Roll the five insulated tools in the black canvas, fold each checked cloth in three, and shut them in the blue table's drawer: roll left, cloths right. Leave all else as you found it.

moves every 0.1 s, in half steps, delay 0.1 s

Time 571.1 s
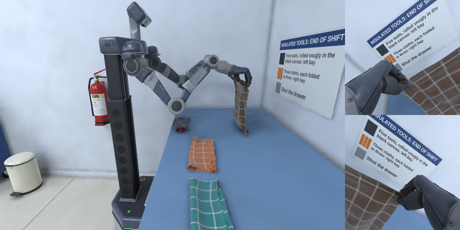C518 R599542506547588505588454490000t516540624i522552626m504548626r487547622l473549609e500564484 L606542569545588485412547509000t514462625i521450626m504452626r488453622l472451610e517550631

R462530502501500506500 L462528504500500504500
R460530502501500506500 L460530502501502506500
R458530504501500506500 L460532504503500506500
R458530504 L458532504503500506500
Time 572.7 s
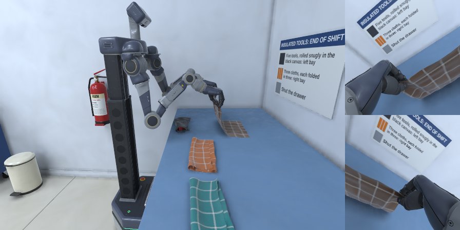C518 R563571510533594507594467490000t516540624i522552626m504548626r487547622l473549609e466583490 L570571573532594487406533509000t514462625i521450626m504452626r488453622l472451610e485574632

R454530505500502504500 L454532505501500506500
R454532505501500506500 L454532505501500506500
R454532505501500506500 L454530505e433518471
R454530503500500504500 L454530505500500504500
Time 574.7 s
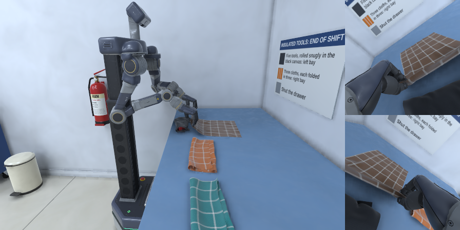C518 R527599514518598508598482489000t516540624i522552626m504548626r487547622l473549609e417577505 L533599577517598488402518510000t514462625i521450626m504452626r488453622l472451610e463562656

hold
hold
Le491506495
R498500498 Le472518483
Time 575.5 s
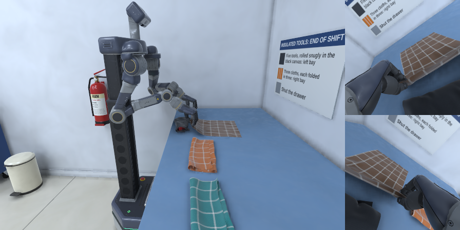C518 R526599514518598508598483489000t516540624i522552626m504548626r487547622l473549609e417577505 L533599577517598488402518510000t514462625i521450626m504452626r488453622l472451610e455566651

hold
hold
R502498500500500502500 L504500500500500504500
R506498497501500506500 L510500499501500506500e522506498
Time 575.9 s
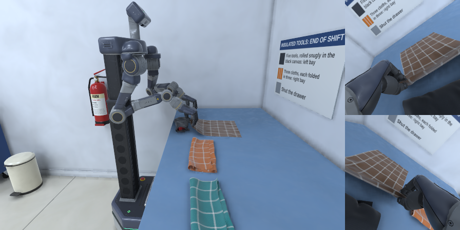C518 R526599514518598508598483489000t516540624i522552626m504548626r487547622l473549609e417577505 L533599577517598488402518510000t514462625i521450626m504452626r488453622l472451610e452568648

R514500497501500510500 L516498498501500508500e534508494
R518500496501500512500 L524498497501500512500e536516482
R523498493503500514500 L530498495502500516500e538528462
R527498493504500518500 L533498492504500516500
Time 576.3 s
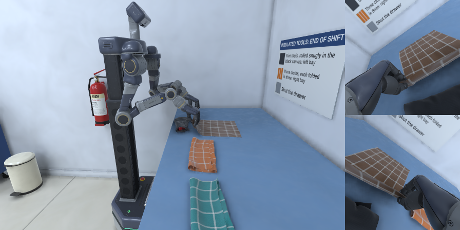C518 R530599514511599509599490489000t516540624i522552626m504548626r487547622l473549609e425581503 L538599576509599489401510510000t514462625i521450626m504452626r488453622l472451610e458571645

R527500493502500520500 L535498492504500518500
R527500493502500518500 L536500494502500518500
R529500493502500520500 L534502494502500520500
R532500495502500522500 L534502496502500522500e570498476
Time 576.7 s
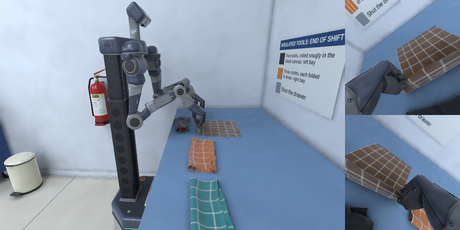C518 R536599512496599511599505489000t516540624i522552626m504548626r487547622l473549609e442585497 L545599575494599490401495510000t514462625i521450626m504452626r488453622l472451610e467578633

R532502495502500522500 L536502496502500522500e580484495
R532504495502500522500 L538502494502500520500
R531506493502500522500 L538504494502498520500
R531506493502500522500 L536506494502498522500
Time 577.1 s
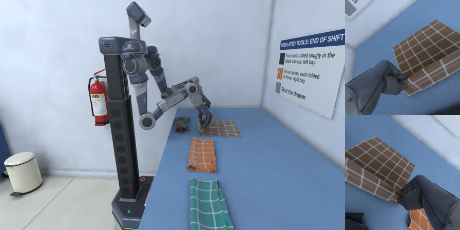C518 R543600511479597513597522489000t516540624i522552626m504548626r487547622l473549609e460584491 L553600573477597492403478510000t514462625i521449626m504452626r488453622l472451610e484575631

R532508495503500524500 L534508494502500522500
R532510495503500524500 L534508494502500522500
R532512495502500522500 L534510496502500522500
R529514493502500522500 L534514496503500524500
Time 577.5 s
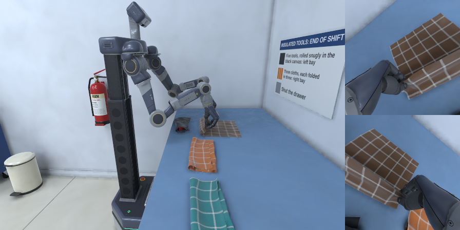C518 R549602510462591514591540490000t516540624i522552626m504548626r487547622l473549609e476580487 L560602572460591494409461509000t514462625i521449626m504452626r488453622l472451610e499568630

R527518493505500524500 L532518495503500524500
R528520495505500524500 L530518495502500522500
R528520495502500522500 L530520497502500522500
R526520495502500522500 L528520497502500522500
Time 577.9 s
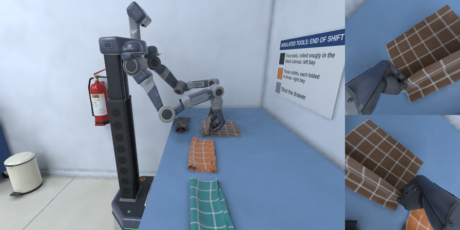C518 R555606509445582517582556491000t516540624i522552626m504548626r487547622l473549609e488574486 L567606571444582496418444508000t514462625i521449626m504452626r488453622l472451610e511561624

R522518496502500520500 L524520497502500520500
R518516498502500516500 L518516498502498516500
R512512499501500510500 L512512499501498510500
R506508499501500506500 L506506497501500506500
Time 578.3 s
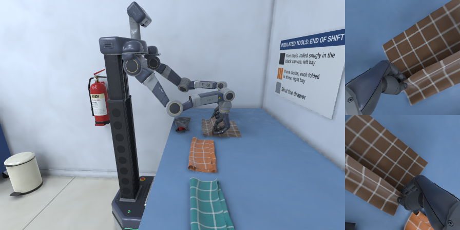C518 R560610508434573518573568492000t516540624i522552626m504548626r487547622l473549609e498566486 L572610570432573497427432507000t515462625i521449626m504452626r488453622l472451610e519554616

L500502500
hold
hold
hold
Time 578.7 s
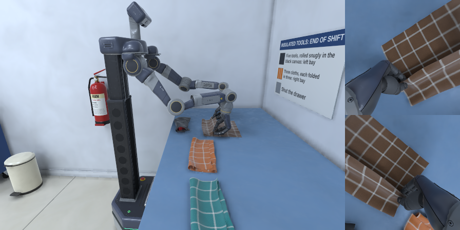C518 R560611508433572518572569493000t516540624i522552626m504548626r487547622l473549609e500565487 L572611570431572497428431507000t514462625i521449626m504452626r488453622l472451610e521553614

hold
L498498500t502483494
R498496500t500510496i499493497m500499498r500503500l500503500 L498496500t502487495i499507497m500502498r499498500l500497500
R498494500500500498500t499503499i499499499m500504499r500506500l499505500 L498494500500500498500t501493498i500502499m500498499r500495500l499495500
R498492500500500496500t499494500i499508499m500509499r500511500l499512501 L498492500500500496500t500504499i500494499m500491499r500491500l500489500
R496494498t499496501i499504500m500507500r500507500l500506500 L496494500t500500499i500497499m500495499r500494500l500494500
R496494498500500498500t499489500i500510499m500512500r500510500l500508500 L496494500500500498500t501509499i499488499m500488499r500493499l501490500
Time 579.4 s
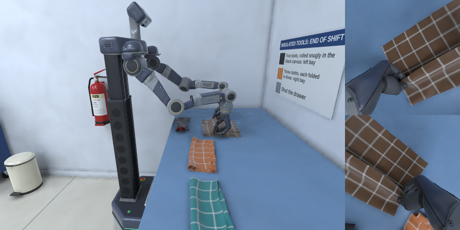C518 R561610508434573518573568492000t515540624i521555626m504553625r487553622l472555609e499565487 L572610570432573497427432507000t515461624i522447626m504447625r488448622l472446609e521553615

R498494500499500494500t500495500i500504499m500505500r500505500l501505500 L498496500499500494500t500504500i500494500m500495500r500495500l500495500
R504496500498500484500t500493500i500506500m500507500r500507500l500508500 L502496500498500484500t500508500i500492500m500492500r500491500l500493500
R508498499497500474500l500506500 L508496499497500474500r500492501l500494500e483514526
R518498498497500470500t500495500i500505500m500505500r500505500l500506500 L516498496497500470500t500506500i500495500m500495500r500493500l500494500
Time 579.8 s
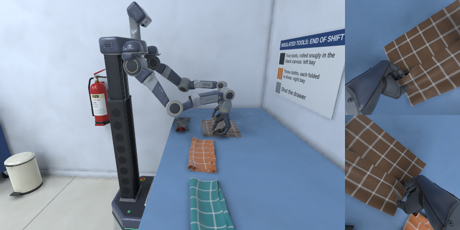C518 R561609508438577517577564492016t515531624i521562625m504563625r487563622l473564609e497567486 L573609570436577496423437508015t515468624i521438625m504438625r488439621l472436610e519555617

R526496499497500468500r500504500 L524498495497500468500t500504500i500496500m500496500r500496500l500495500
R530496499497500468500t500497500i500503500m500503500r500503500l500503500 L527496493497500468500t500504500r500497500
R528496497497500472500t500497500i500503500r500503500l500503500 L527496493497500472500i500498500m500497500r500497500l500498500
R528496497497500474500l500502500 L525494491497500474500r500498500
